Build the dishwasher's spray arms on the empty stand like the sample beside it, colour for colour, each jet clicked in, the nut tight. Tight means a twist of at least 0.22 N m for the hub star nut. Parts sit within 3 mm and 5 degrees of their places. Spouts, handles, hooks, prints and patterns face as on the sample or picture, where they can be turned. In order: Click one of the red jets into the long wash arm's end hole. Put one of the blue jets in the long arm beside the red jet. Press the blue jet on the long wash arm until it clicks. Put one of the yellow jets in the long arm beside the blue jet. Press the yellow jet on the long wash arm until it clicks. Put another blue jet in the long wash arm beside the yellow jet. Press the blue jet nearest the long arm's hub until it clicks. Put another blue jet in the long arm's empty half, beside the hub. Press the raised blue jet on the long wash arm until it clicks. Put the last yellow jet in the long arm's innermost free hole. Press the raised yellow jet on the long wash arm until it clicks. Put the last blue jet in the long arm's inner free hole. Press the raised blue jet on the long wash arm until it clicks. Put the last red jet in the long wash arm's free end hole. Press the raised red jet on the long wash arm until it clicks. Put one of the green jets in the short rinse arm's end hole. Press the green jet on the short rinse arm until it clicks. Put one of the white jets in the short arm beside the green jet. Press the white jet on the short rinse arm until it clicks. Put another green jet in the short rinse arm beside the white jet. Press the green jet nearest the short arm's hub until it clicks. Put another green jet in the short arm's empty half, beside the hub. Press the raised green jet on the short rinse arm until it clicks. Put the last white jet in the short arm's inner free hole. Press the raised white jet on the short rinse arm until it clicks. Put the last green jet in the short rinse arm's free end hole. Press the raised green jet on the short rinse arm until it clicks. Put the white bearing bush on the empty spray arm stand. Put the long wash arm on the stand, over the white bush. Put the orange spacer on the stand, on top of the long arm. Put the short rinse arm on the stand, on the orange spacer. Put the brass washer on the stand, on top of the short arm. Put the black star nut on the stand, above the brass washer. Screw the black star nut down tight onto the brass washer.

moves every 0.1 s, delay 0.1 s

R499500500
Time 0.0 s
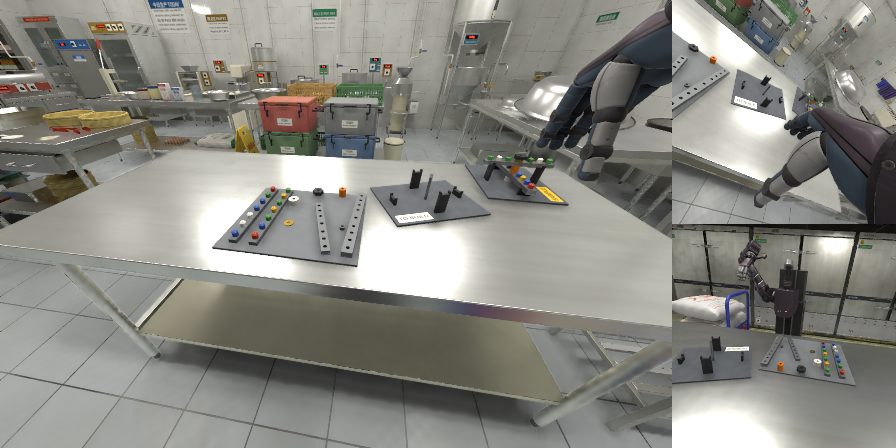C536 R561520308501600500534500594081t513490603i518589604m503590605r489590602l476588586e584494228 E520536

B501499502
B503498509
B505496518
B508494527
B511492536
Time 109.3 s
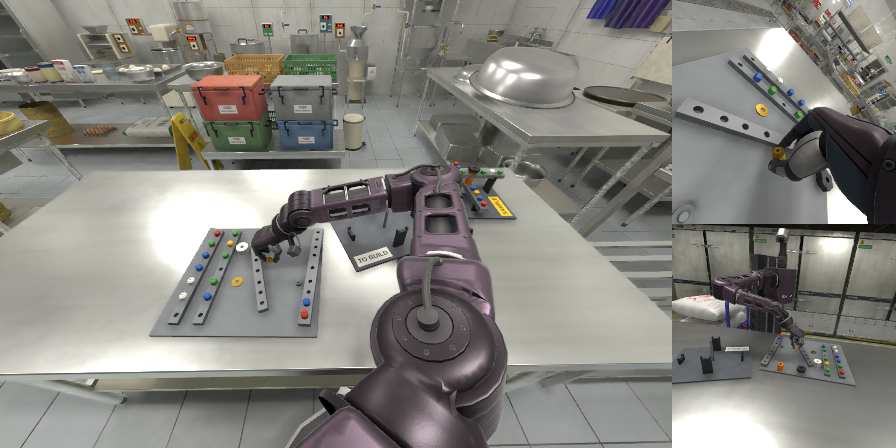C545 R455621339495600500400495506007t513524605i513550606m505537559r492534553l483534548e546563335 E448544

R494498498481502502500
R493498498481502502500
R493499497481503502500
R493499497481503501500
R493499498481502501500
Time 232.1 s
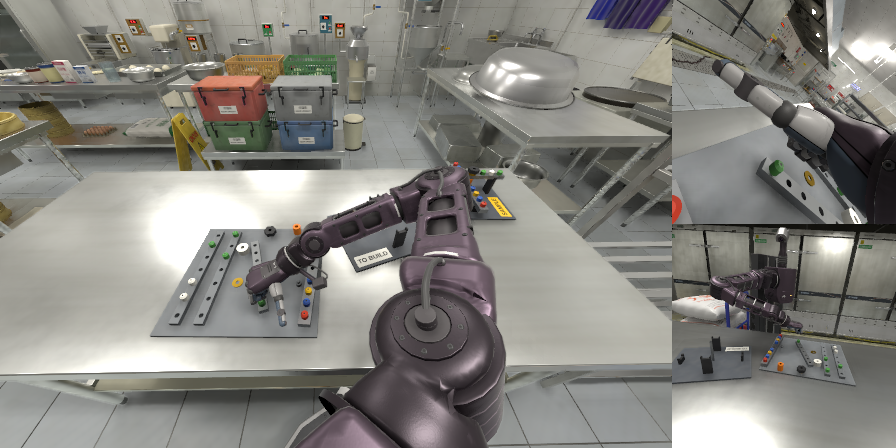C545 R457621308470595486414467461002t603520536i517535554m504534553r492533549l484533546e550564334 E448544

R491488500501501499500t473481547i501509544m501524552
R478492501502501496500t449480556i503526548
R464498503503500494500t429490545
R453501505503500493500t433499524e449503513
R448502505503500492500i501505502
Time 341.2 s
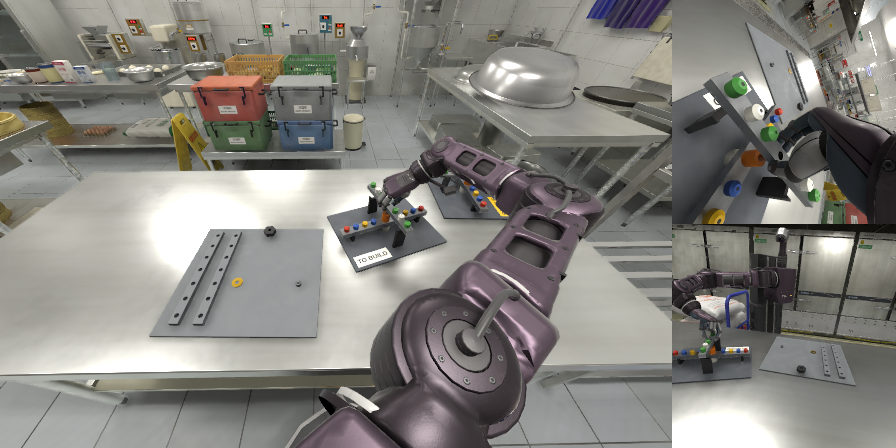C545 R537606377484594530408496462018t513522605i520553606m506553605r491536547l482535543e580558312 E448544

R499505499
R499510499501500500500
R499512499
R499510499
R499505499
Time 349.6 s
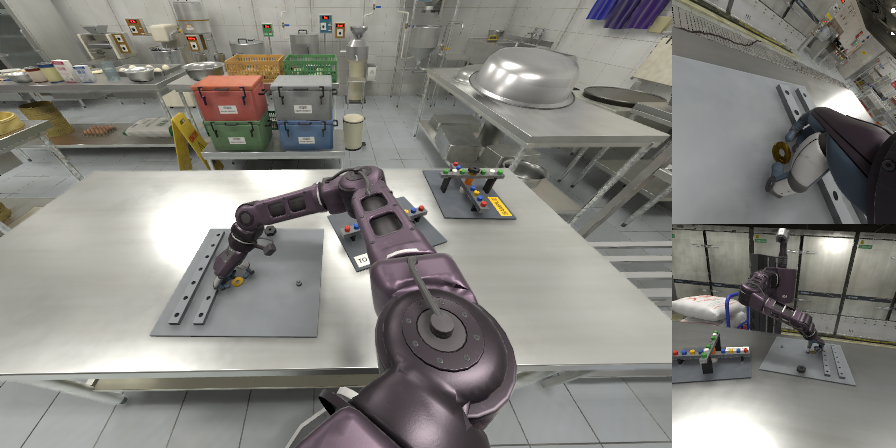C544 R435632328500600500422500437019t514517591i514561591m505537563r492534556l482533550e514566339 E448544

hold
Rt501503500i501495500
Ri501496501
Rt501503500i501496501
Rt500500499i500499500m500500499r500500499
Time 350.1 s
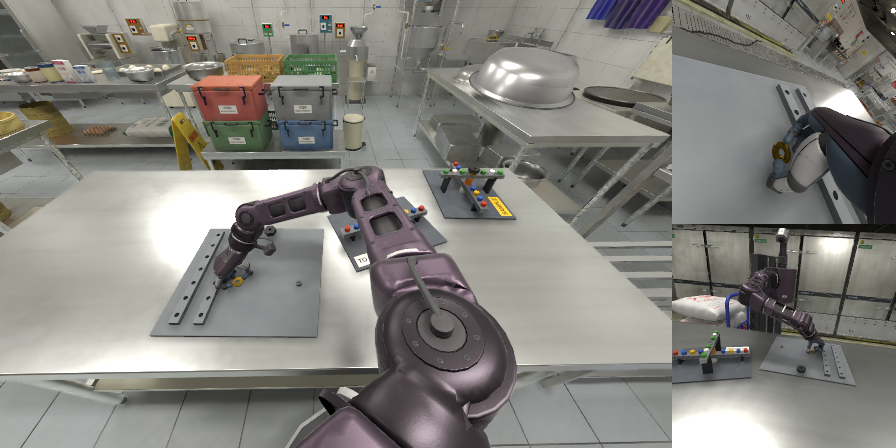C544 R435632328500600500422500437014t514520591i515556592m505537563r492534556l482533550e514566339 E448544

Rt500503498i500497498m500500498r500500498l500500499
Rm500500497r500500497l501500498
Rt500504499i500495499m500500497
R500499499m500500497r500500498l501500498
R500497499i501495499m500500497r500500498
R500494499l500501498
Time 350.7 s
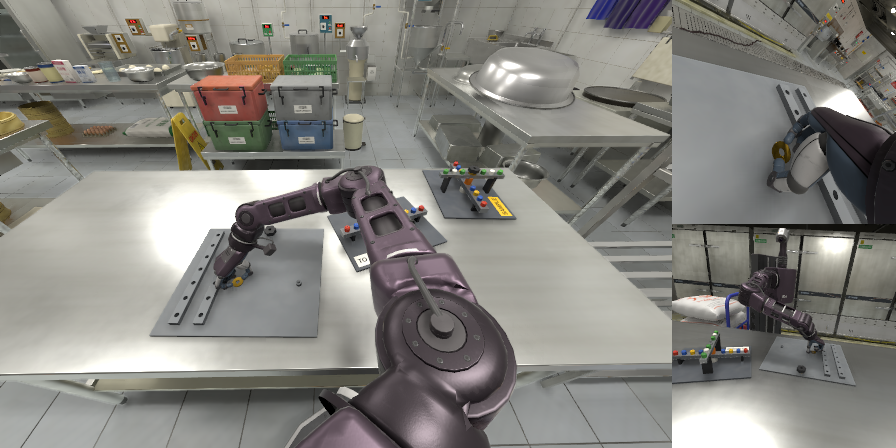C545 R435632328500600500422500437013t514521591i514556591m505537559r492533553l483533548e514566339 E448544

R500492499
R500493499t500505498i501493497m500500498r500501498l500501498
Rt500506498i501492497m500500498e501496500
hold
Rm500500498r500501498l500501498
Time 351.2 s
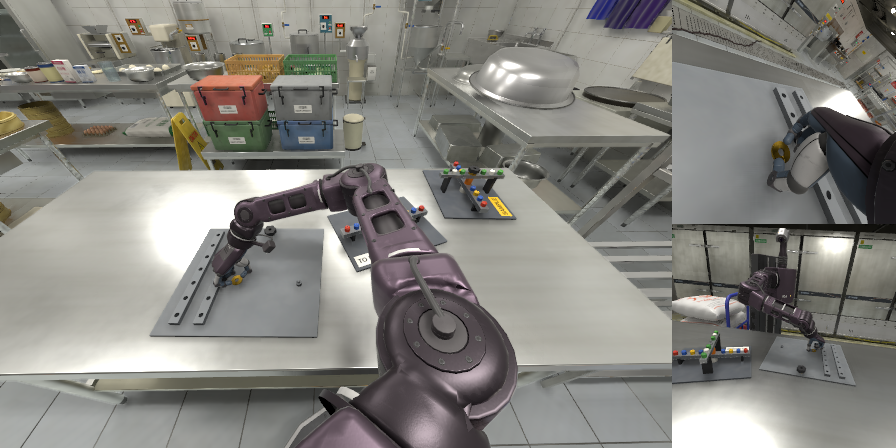C545 R435630328500600500422500437013t514521591i514556592m505537556r492534550l482534545e514565339 E448544

hold
hold
Rt500507497m500501499r499501499
R501499498
hold
hold
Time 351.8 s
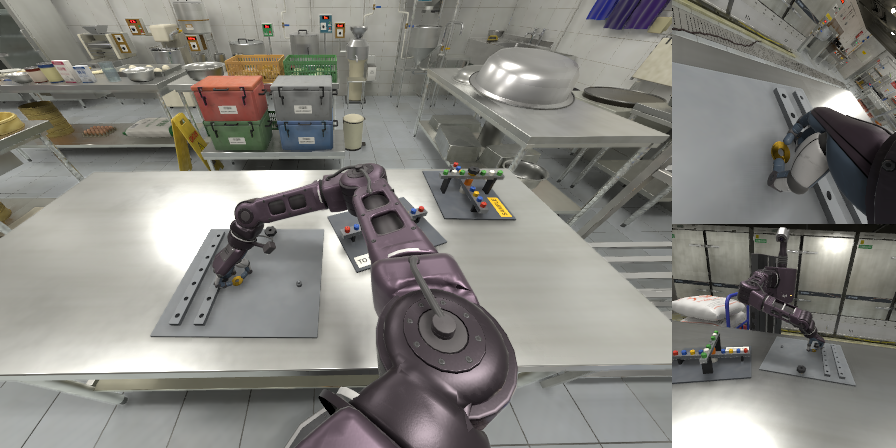C545 R435630327500600500422500437013t514521591i514556592m505538553r491536548l482535543e514565339 E448544

hold
R504494501
R510488504501502500500
R523486510501506500500
R534487516500509500500
R542487520499511500500
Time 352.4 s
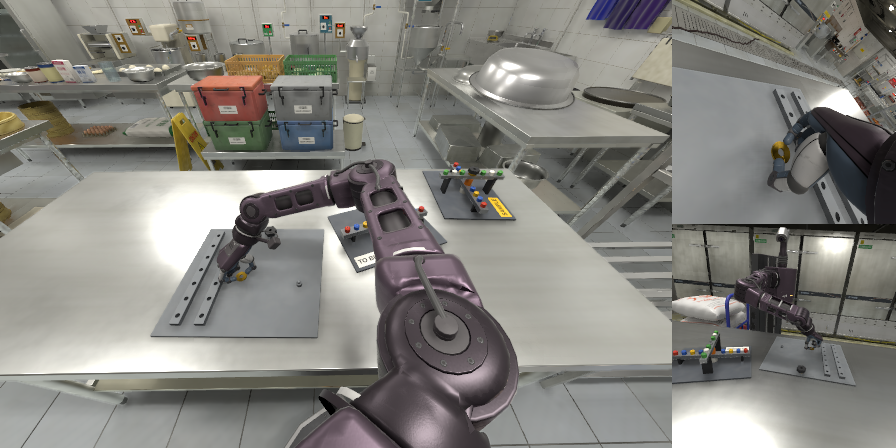C545 R440626330500600501420501440013t514521591i514556592m505538553r491536548l482535543e520563339 E448544

R544487522500511500500
R545487523500512500500
R546487523500512500500
R546488523500512500500
R545488523500512500500
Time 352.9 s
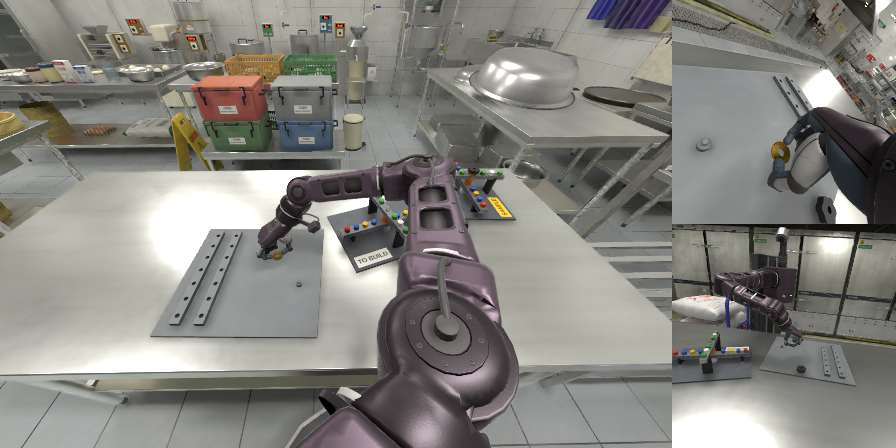C545 R463620342499600500409500458013t514521591i514556592m505538553r491536548l482535543e545559336 E448544

R545489523500512499500
R545490523500512499500
R546491523500512500500
R546491523500512500500
R546491523500512499500
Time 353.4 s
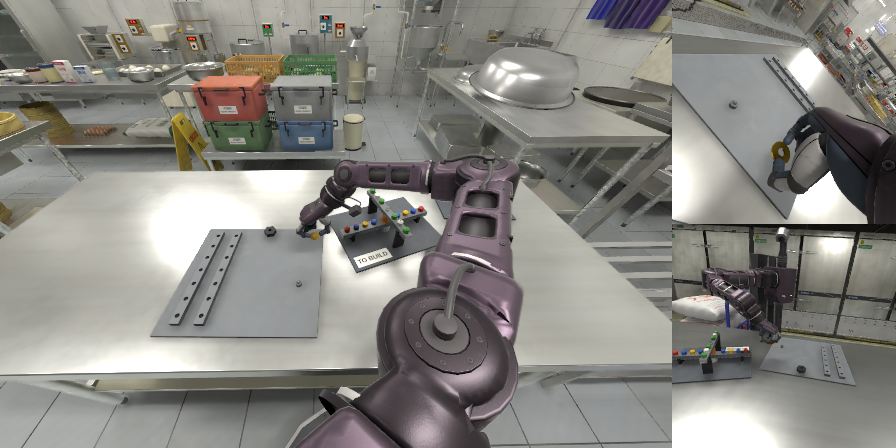C545 R487614355499600500402499480013t514521591i514556592m505538553r491536548l482535543e564555327 E448544

R545492523500512499500
R545493524500512500500
R545492524500512500500
R545492523500512499500
R545492523500512499500
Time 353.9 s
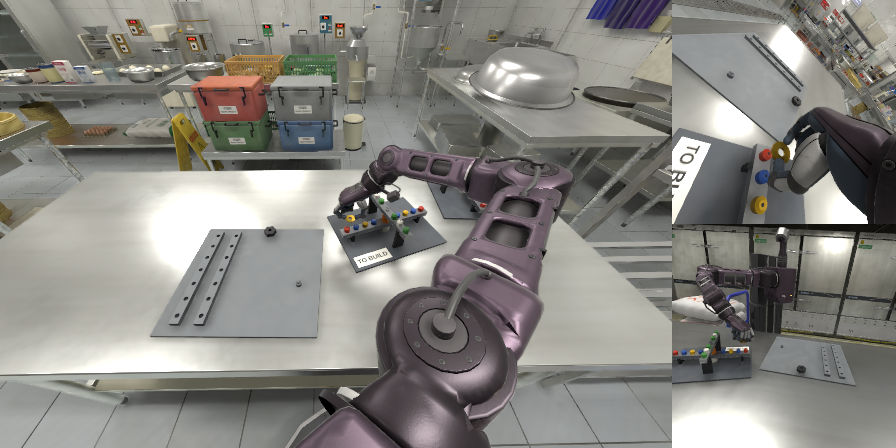C545 R512610368499600500400499502013t514521591i514556592m505538553r491536548l482535543e574553318 E448544

R543492522501511500500
R538493520501510500500
R529495515500508500500
R519496510500506499500
R508498504
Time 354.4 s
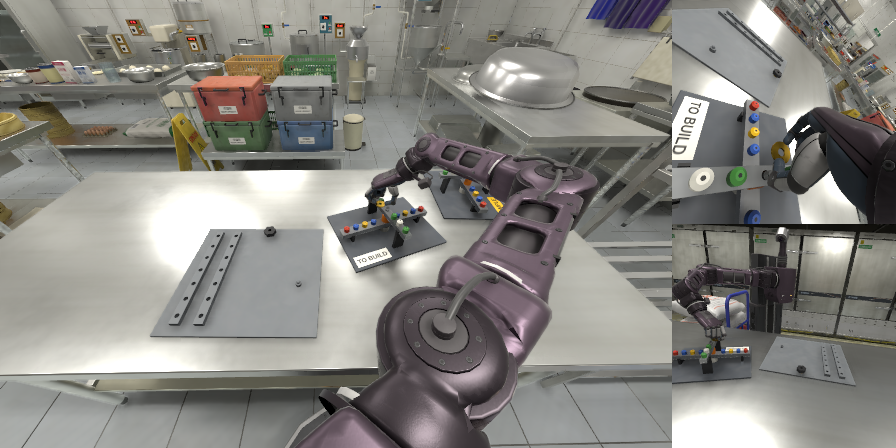C545 R533607380499600500402499521013t514521591i514556592m505538553r491536548l482535543e577552315 E448544

hold
hold
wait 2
R498499500
hold
hold
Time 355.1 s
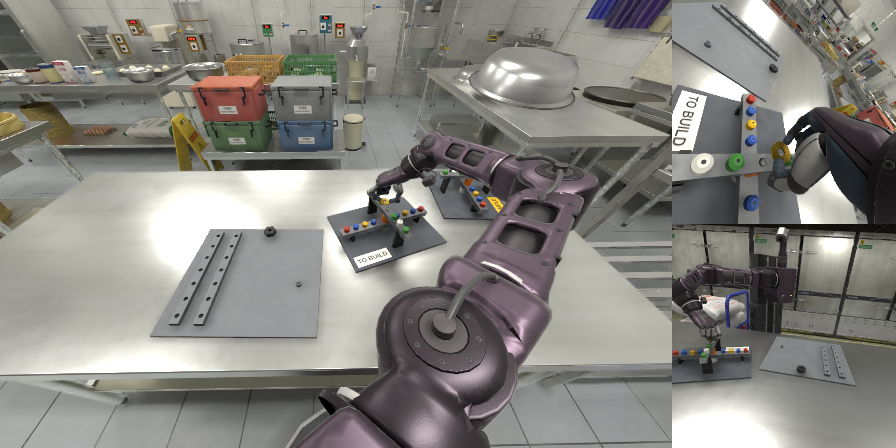C545 R535606381500600500403500523013t514521591i514556592m505538553r491536548l482535543e577552315 E448544

hold
R504501495499500502500
R508503492498500503500
R508504493
R503505496499500501500
R500505499
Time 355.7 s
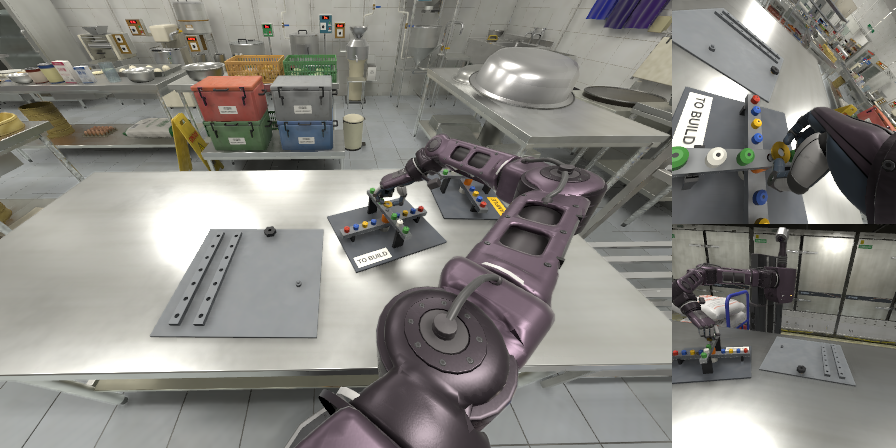C545 R538607379497600499403498523013t514521591i514556592m505538553r491536548l482535543e579552314 E448544

R499504500
R499503499
hold
hold
hold
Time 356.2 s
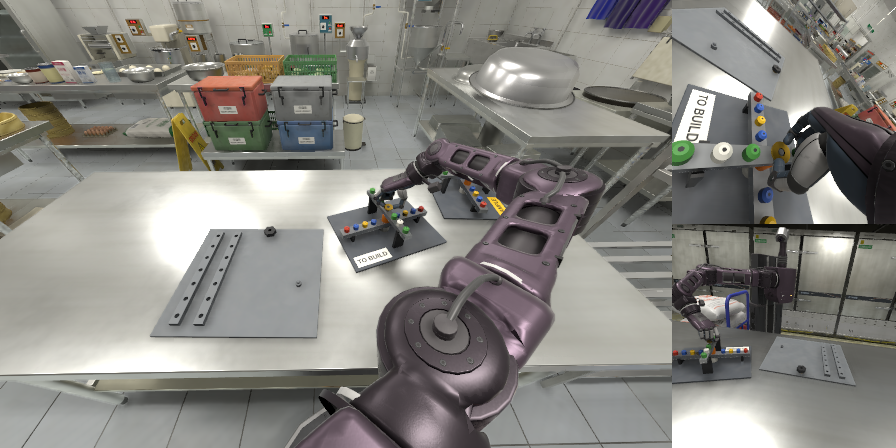C545 R538610379497600498403497523013t514521591i514556592m505538553r491536548l482535543e579552314 E448544

R499502499
R499504499499500499500
R499506499
R499505499
R499503499500500499500
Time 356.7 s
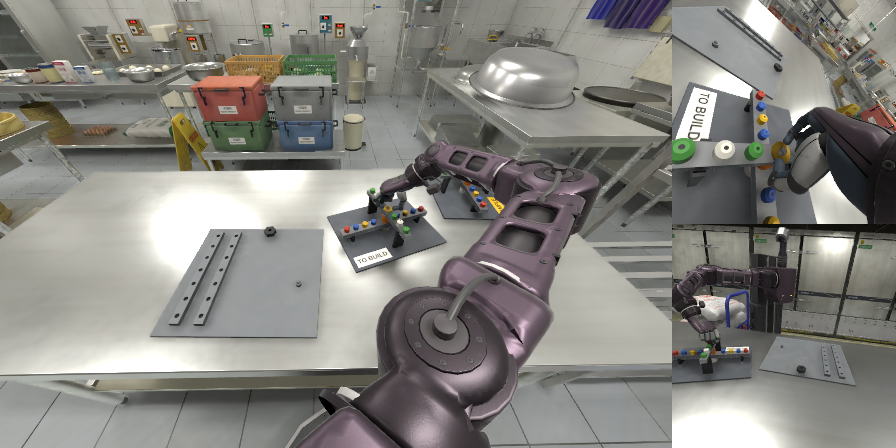C545 R538612378498600497403498523013t514521591i514556592m505538553r491536548l482535543e578552314 E448544

hold
hold
Rt500505498i501493497r500500499
Rt500502499i500498499
Rt500499500i500501500r500500501
Rt500496500i500503500r500500501
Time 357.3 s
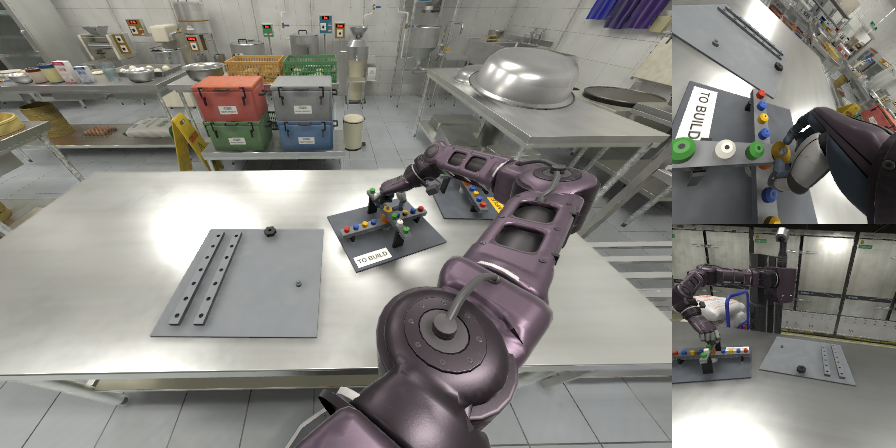C545 R538612379498600497403499523013t514521591i514556592m505538553r491536547l482535543e578552315 E448544

Rt499494500i499505500
Rt499488501i498514501m500499504r500499502l500499501
Rm500499506r500498503l500498505
Ri499508500m500499506r500497503
Rm500500505r500499505l500499503
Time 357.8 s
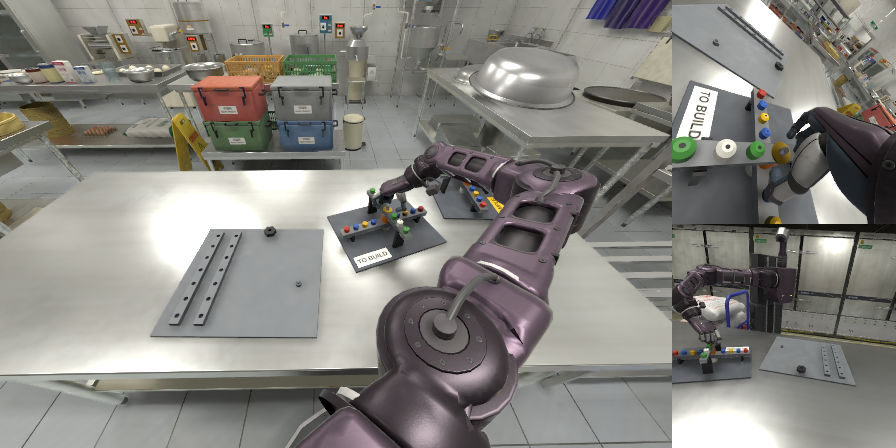C545 R538612378498600497403499523031t513509592i513569593m505537558r491534550l482533546e578552315 E448544

Rl501500501
Rm500500502l501500501
hold
R499498500m500500501r500501501l500500502
R499492500
R497487499
